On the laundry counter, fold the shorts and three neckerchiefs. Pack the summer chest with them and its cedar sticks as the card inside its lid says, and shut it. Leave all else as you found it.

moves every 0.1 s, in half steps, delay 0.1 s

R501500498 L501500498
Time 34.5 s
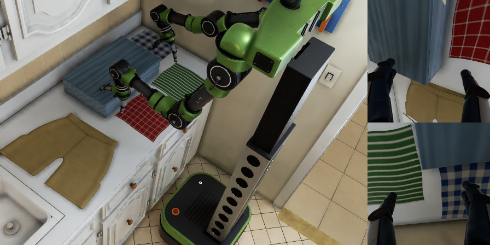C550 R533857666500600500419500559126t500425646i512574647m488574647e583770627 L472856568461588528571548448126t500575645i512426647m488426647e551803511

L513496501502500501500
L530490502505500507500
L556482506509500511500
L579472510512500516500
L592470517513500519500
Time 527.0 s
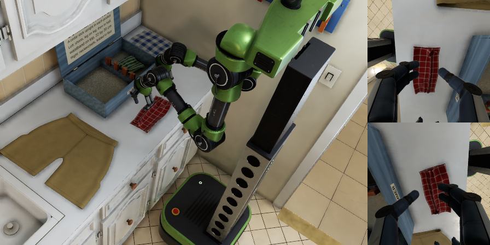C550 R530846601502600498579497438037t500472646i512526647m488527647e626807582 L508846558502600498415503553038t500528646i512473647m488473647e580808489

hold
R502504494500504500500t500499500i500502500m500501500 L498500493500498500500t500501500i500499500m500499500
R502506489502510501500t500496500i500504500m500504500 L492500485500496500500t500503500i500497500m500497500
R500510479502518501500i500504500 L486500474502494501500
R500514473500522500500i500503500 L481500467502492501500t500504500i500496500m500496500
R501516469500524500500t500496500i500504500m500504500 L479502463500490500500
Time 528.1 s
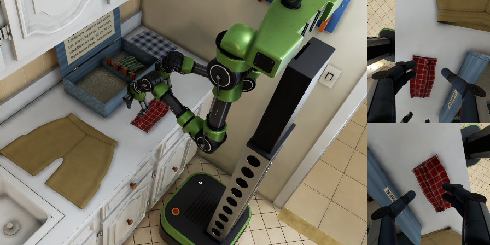C550 R529851592502600498560498420054t500464646i512536647m488536647e624807580 L500846547503600499410503544052t500535646i512466647m488466647e582808488

R501518474500526500500t500494500i500506500m500506500 L478500462502490501500
R501518474500526500500i500504500m500504500 L478500462502490501500t500503500i500497500m500497500
R500518476500526500500t500494500i500506500m500506500 L481500467499490502500
R500518476500526500500t500497500m500504500 L487500475
R500518479500526500500t500494500i500506500m500506500 L493502486499496502500
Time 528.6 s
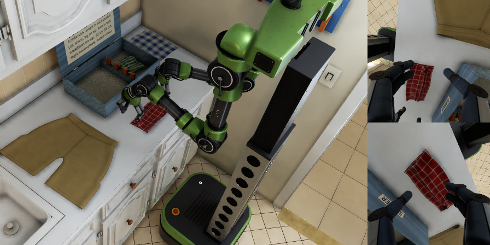C550 R529854587501600498543498410069t500456646i512542647m488543647e622806578 L495846539502600500407502537059t500539645i512463646m488462647e582808489

R500518479500526500500t500496500
R500518482500526500500t500494500i500506500m500506500 L500502497
R500516482500524500500 L501500498500500500500
R502518483500524500500t500494500i500506500m500506500
R500518484502526501500
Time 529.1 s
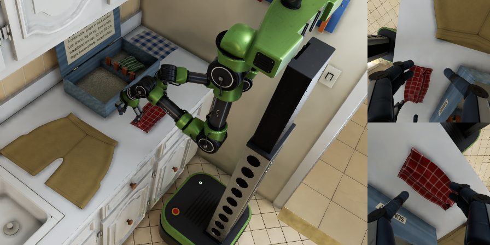C550 R529858583500600498524498403082t500449646i512549647m488549647e618805577 L495846538502600499407502536060t500539645i512462646m488462647e582808489

R501518487502526501500t500495500i500505500m500505500
R501516487500526500500t500496500i500505500m500505500
R501516487500526500500t500495500i500505500m500505500
R499516486500526500500t500495500i500505500m500505500
R499516486500526500500t500495500i500505500m500505500
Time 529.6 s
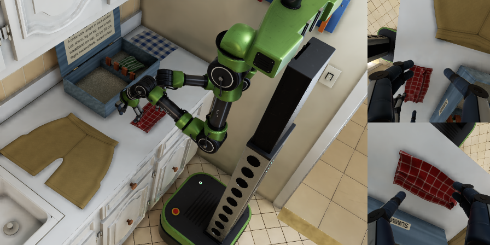C550 R529861580500600499504499400097t500442646i512557647m488557647e615804576 L495846538502600499407502536060t500539645i512462646m488462647e582808489

R501514487500524500500t500495500i500505500m500505500
R502516489500524500500t500496500i500505500m500504500
R501516490501526498500t500495500i500505500m500505500
R501516490500526500500m500504499
R499518492500526500500t500495499i500505499m500505499
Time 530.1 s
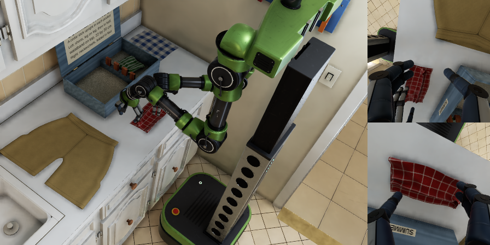C550 R528865577500600499485499401111t500435646i512564647m488564647e610802575 L495846538502600499407502536060t500539645i512462646m488462647e582808489

R499520492500526500500t500496500
R499522492500526500500t500495500i500505500m500505500
R501524493500526500500t500496500i500504500m500504500
R502528494500524500500t500497500i500503500m500504500
R500534497500520500500t500497500i500503500m500503500
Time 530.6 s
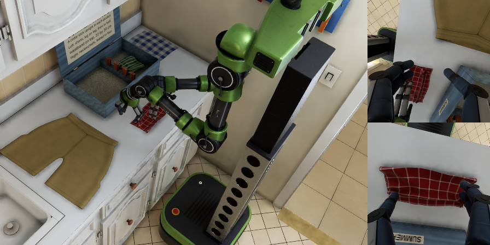C550 R528869575499600500466499406124t500428645i512571647m488570646e606801574 L495846538502600499407502536060t500539645i512462646m488462647e582808489

R498540499500516500500t500497500i500503500m500503500
R497544500
R496540502
R489528506500502503500
R482514511503500505500
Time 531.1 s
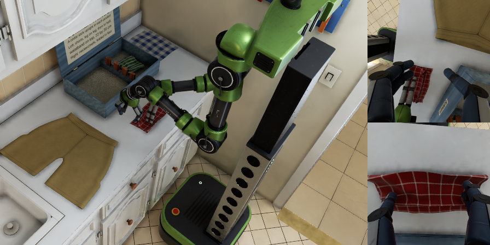C550 R527878575500600500458500409126t500425645i512574646m488574646e602799573 L495846538502600499407502536060t500539645i512462646m488462647e582808489

R475506513503500508500
R474502514503500508500
R474502514503500508500
R474500514
R474502514503498505500
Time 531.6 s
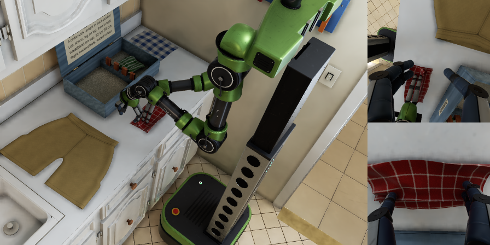C550 R522879578494600502457499410126t500425645i512574646m488574646e598797574 L495846538502600499407502536060t500539645i512462646m488462647e582808489

R474500514503498505500
R474502514503498505500
R474500514502500507500
R474500514502500507500
R474502514503500505500
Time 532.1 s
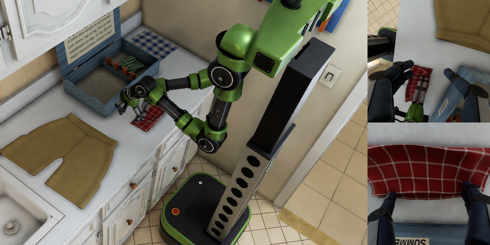C550 R515879582490599504458499409126t500425645i512574646m488574646e594794574 L495846538502600499407502536060t500539645i512462646m488462647e582808489

R473500513503500505500
R474502514503498505500
R474500514
R475498513502498504500
R485486508502500504500
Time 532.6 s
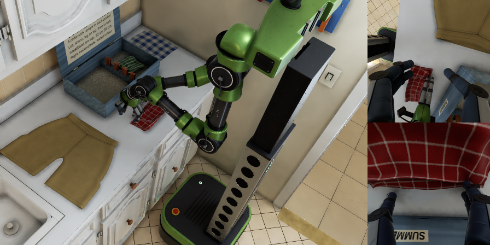C550 R509879585487599506459500409126t500425645i512574646m488574646e588790574 L495846538502600499407502536060t500539645i512462646m488462647e582808489

R499472502
R514464493498502496500
R529462485495502490500
R545470476492502485500
R560478468492502482500
